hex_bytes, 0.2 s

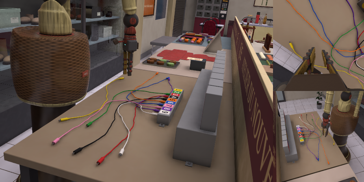R -20 392 1414, 1 100 -1, 40 -2 -92, 26. Base. Camera 486, 2 34 94, 100 -7 0

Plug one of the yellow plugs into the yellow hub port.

8235087FA7FC80565CCE7800800800
